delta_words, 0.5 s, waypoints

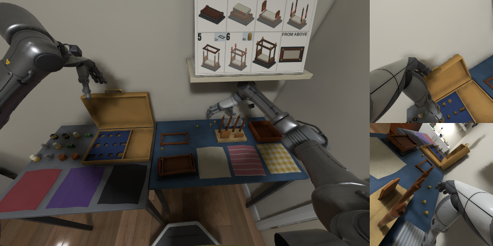R 236 549 600, -1 99 12, -100 0 -6, 104, tips 6 -35 118, 25 136 118, 6 137 119, -11 137 115. L -357 259 458, 0 100 0, 7 0 -100, 104, tips 9 10 133, 25 -112 135, 7 -113 135, -11 -113 131. Base. Head -4 45. Camera 631, 0 71 70, 100 0 0

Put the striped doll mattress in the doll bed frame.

R right 90 down 5 away 6 tipaway 0t500501500i500501500m500500500r500500500 L right 0 tipaway 0 B500500500
